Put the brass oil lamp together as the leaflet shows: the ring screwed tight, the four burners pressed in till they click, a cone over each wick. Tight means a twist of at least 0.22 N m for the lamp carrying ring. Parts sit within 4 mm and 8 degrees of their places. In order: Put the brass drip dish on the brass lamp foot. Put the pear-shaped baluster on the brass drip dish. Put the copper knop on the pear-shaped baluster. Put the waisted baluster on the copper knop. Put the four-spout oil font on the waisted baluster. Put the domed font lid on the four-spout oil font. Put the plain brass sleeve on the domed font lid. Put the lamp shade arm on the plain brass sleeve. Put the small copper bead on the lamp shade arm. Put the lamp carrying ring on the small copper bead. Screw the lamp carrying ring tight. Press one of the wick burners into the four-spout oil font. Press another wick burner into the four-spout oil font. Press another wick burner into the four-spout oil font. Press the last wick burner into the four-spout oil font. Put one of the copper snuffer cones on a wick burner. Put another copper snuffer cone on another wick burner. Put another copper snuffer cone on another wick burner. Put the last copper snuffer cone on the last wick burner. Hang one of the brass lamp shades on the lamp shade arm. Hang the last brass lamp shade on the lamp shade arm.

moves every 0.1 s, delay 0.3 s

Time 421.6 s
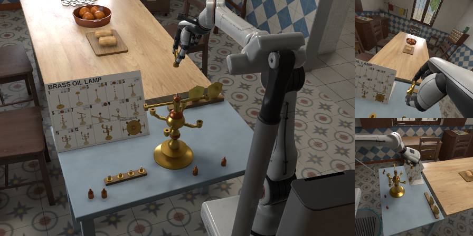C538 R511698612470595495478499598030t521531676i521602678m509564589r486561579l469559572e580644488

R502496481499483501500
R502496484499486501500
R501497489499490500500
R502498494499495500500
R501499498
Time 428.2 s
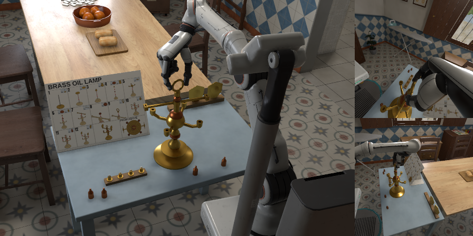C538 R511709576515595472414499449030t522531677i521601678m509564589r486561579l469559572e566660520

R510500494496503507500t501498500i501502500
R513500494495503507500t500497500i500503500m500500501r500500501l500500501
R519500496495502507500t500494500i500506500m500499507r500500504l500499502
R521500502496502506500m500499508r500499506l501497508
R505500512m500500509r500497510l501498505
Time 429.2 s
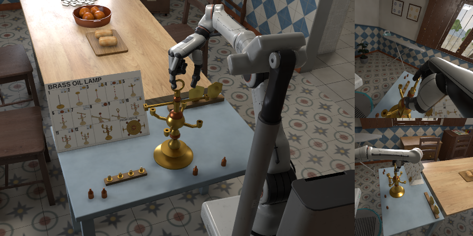C538 R516709578498593463413480456041t522524677i522609678m509563601r486558590l469556579e572660522

R528499496i500497500r500499502
R524499483r500499501l501501502
R512499474i501496500
R498499471i501496499
R482499478
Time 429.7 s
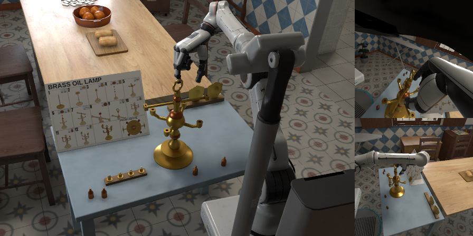C538 R524710586497593462412480456042t521524677i521612678m509562605r486558593l469555584e574665528

R472499489i500502500
R472500505i500505501
R479500518i499505501
R494500526
R508500527i499502500
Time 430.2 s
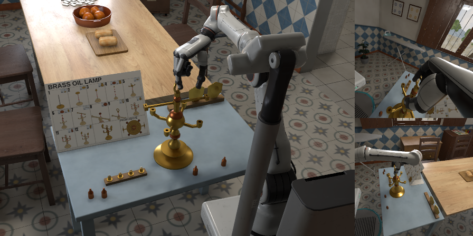C538 R520709575498593463412480456038t521523677i522605677m509562605r486557594l470556585e574657519

R522500519
R530499506i500498499
R528498490i500496499
R520498478i501494499
R505498472
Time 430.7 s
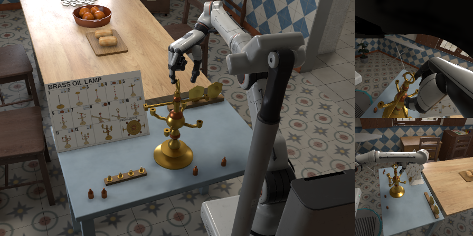C538 R519710587498593462412480456043t521524677i521613678m509562605r486557594l470556585e572667530

R490499474
R477500484i500501501
R471501496i500503501
R474500511i499504501
R485500522i499503501
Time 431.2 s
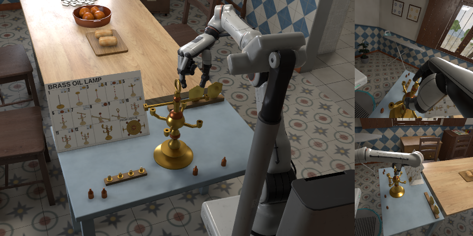C538 R525709577497593463412480456039t521523677i522605677m509562605r486557594l470556585e576657519

R501500527i499502500
R515499525
R527499513
R530499498i500497500
R524498484i500496500
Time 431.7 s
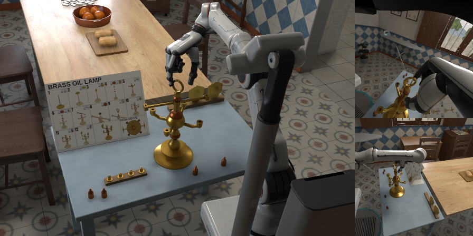C538 R515710584499593462413481455041t521524677i521611679m509562605r486557594l470556585e571665528

R514498475i501495500
R498498472
R484499476i501499500
R473500488
R472501500i500503500
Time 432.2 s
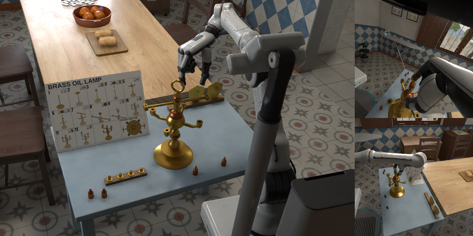C538 R527710581497593463412480457040t521524677i521608678m509562605r486557594l470556585e576660523

R483500504i500504500
Ri499503500
hold
Ri499501500
hold
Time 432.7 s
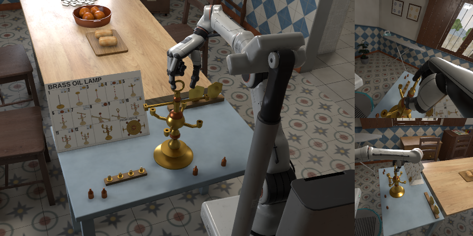C538 R516710577499593462413481455040t521524677i522608678m509562605r486557594l470556585e572659521

hold
R498500512
R497502525
R506503527i499500499
R518501521
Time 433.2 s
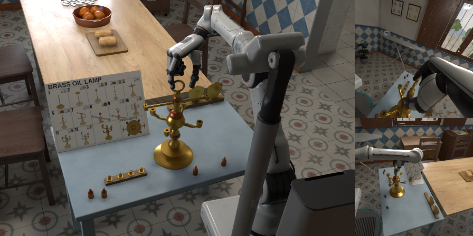C538 R516710577498593463412480456041t522524677i521610678m509562605r486557594l470556585e572659521

R527499508501500501500i500497499
R528499494
R522498481i501495500
R511498474
R495499473i501497501
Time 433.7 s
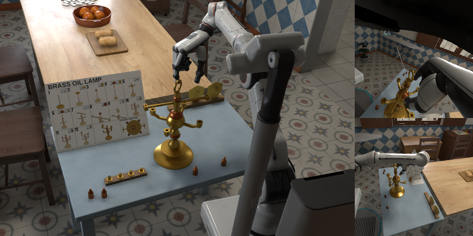C538 R523711587497593463413480456042t521524677i520612677m509562605r486557594l470556585e573667530

R482500477
R474500489i501503501
R472500501501499499500i500504500
R480499504505495500500i499504500
R489497499510490501500i499504500
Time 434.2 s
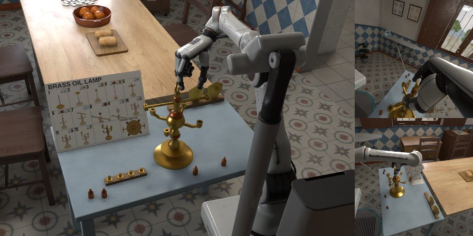C538 R522710575497593463413480456038t522524677i522605678m509562605r486557594l470556585e576657518

R494495496513488502500i498503500
R495495495513488502500i499501500
R495497496512488502500i500499500
R495497496512489502500
R496497496512489503500
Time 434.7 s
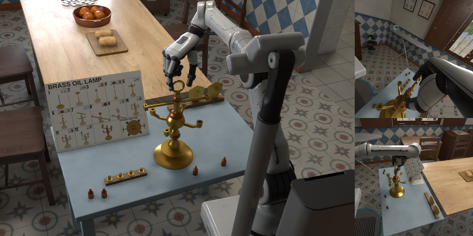C538 R514710577502597477421488440041t521524677i521610678m509562605r486557594l470556585e570658518

R496497496511490504500
R498498497507494502500
hold
hold
hold
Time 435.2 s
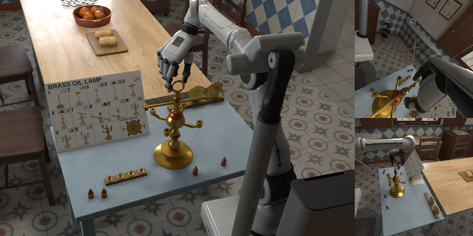C538 R511709576500600499435499424041t522524677i521609678m509562605r486557594l470556585e569654511

R501499499500500501500
hold
hold
R502498498500496499500
R502497498499493499500
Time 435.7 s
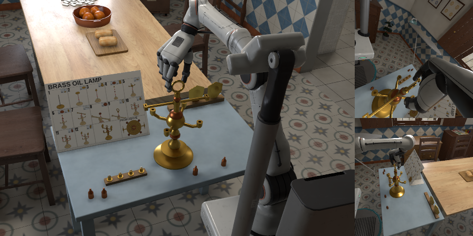C538 R511709576500600500435500424041t522524677i521609678m509562605r486557594l470556585e569654511

R501498499499495500500
R501499499
hold
hold
hold
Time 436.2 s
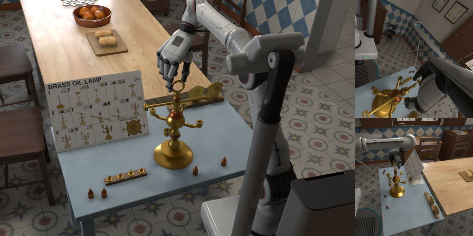C538 R511708576500600500440500420041t522524677i521609678m509562605r486557594l470556585e568655512

Rt501512500i505491500m499497495r499499494l500499495
Rt502518500i505492501m499499492
Rt502518500i505493501m499499492r500498495l500499495
Ri504492500m500499493r500498495l501499497
Ri503490500m500498495r500498495
Ri502490499m500497495
Ri500493499
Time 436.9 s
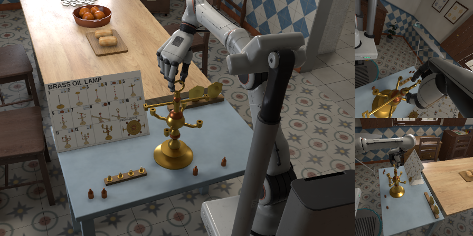C538 R511708576500600499440500420019t523540677i527601679m508560598r486556588l469555580e568655512

Ri500496499m500499498r500500499
hold
hold
R501499499500501500500
R501500500500508500500
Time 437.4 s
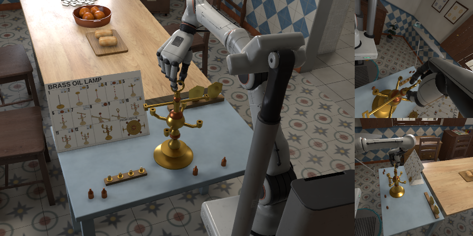C538 R511708576500600499440500420007t524544677i530588678m508557591r486554584l470554577e568655512

R501500501501515500500
R502499500502518499500
R502498499503519499500
R501498499503519498500t500501500
R501498499502519497500
R501498499502519497500t501503500
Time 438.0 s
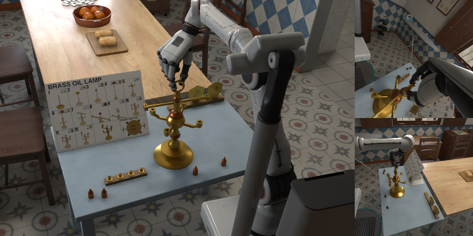C538 R511709576502600500427501432007t523544677i530588678m508557591r486554584l470554577e571652508

R501498499502519498500t502504500i500500501
R501498499502519498500t502504500
R501498500502519497500t502505499
R501499500501519497500t502505498i499500500
R501499500501519498500
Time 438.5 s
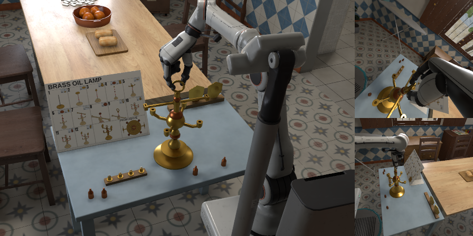C538 R511709577508600501408508462007t521544677i530588678m508557591r486554584l470554577e575647499

R501498499501519499500
R502498500501519500500
R502498500501519500500t501496501i501500499
R502498500501518500500t501494501i501502499
R502498500500519500500t502493502
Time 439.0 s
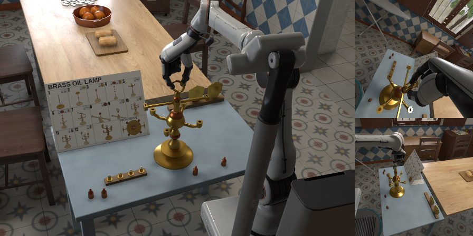C538 R511709577513599497401513497004t521547676i529588679m508557591r486554584l470554577e578644491

R502498500500519500500i500501499
R502498500501519500500t504499501i499499500
R502499500501518500500t505504500i498498501
R502499500500518500500
R502499500500519500500
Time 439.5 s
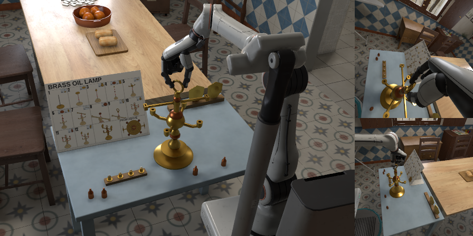C538 R512709577512599491406514531012t520540678i531589678m508557591r486554584l470554577e581643484

R503499500500519500500
R503499500500519500500
R502499500501518500500
R502499499501518500500
R503499499500519500500
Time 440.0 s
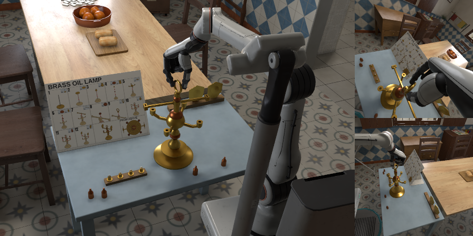C538 R512709577508599486423515562011t521541678i530589679m508557591r486554584l470554577e583641477

R502499499500519499500t504507497i500499498
R502499499500519499500t505510496i501499499
R502499499500519500500t506511496i501498499
R502498499501519500500t508514495i500496499
R501498499501519500500t509515496i499494499
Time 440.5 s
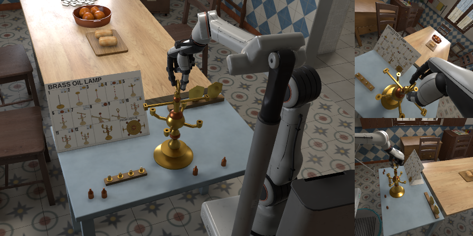C538 R513709576502599484449515585010t520541678i530589679m508557591r486554584l470554577e586641473

R501499499500519500500t509514497i497493498
R501499500500519500500
R501499499500519499500
R501498499500519499500
R501498499500520499500t504493502i500499500
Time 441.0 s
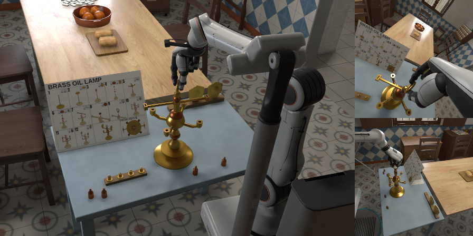C538 R513709576496599485481514597004t520548675i531589678m508557591r486554584l470554577e587641470

R501499499500520500500t504489504
R501499499499520500500t505487504i500497500
R502499498499519499500t508488504
R503499498500520499500t510497501i498495499
R503500498500519499500t509511498i497494499
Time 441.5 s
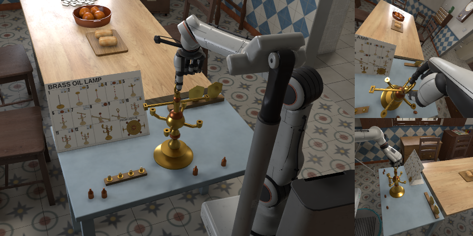C538 R513709576490599488516513598006t518545676i530589678m508557591r486554584l470554577e586641471

R504500498500512499500
R504500498
hold
hold
R504500498499496500500t497501499i500501499
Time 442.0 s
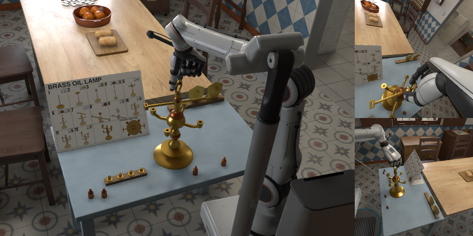C538 R512708576487599493546513588012t530539678i530588679m508557591r486554584l470554577e582641475

R504500498499492500500t499500500i500501500
R504499499499488500500t500499500l500500501
R504497500500484500500t499497500l500500501
R504490500500481500500t497496501i500501500l501500500
R503481500500481500500t495496501i500502500l501500500
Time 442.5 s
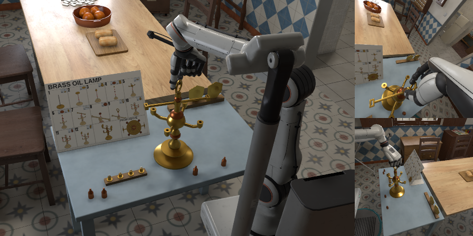C538 R512708576487599491541513590008t532543677i530589679m508557591r486554584l470554577e583641474

R501469500501481499500t493495500i499506500m500501503r500500502l501500501
R497462499502481499500t492492499i495511499m501501507l501500502
R494462498503481498500t492495499i495508499m501501508r500502506l501500503
R495467497504482498500i495504499m501502508
R502479498504482500500t497501500i496500500m500503507l501500502
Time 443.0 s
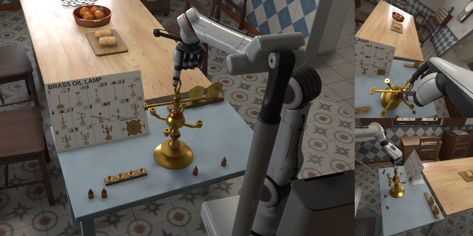C538 R513701576492599487509513599015t531538678i530592679m508557591r486553584l470554578e585641472

R511490499504482501500t498500500m500503505r500501502l500500502
R513504500504482501500m500502503r500501502l500501502
R510513499505483500500m500501502r500501502
R505525499504487500500r500501502l500501502
R501531498503492500500r500501502
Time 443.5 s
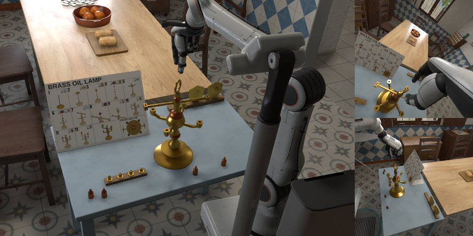C538 R513687575499600493475507597026t522533677i522600678m509561604r486555590l470554582e588641469

R500527499502497500500
R501517499
R501508499
hold
hold
